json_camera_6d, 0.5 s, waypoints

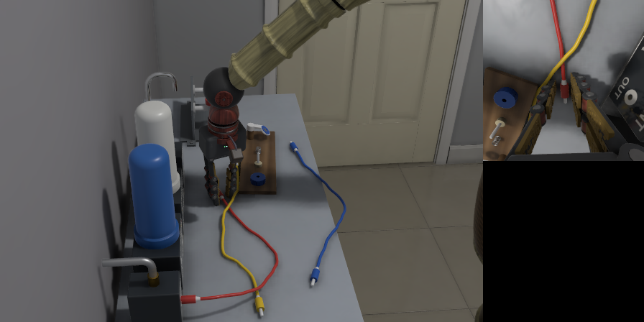R -45 69 1404, -4 77 64, -92 23 -33, 25. Camera 1717, -1 -83 -56
{"arm": {"position": [-0.045, 0.069, 1.404], "rotation": [0.400, 0.595, -0.697, -0.916, 0.228, -0.330], "gripper": 0.025}}

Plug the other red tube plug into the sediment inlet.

{"arm": {"position": [-0.045, 0.071, 1.401], "rotation": [0.408, 0.591, -0.696, -0.912, 0.234, -0.336], "gripper": 0.025}}
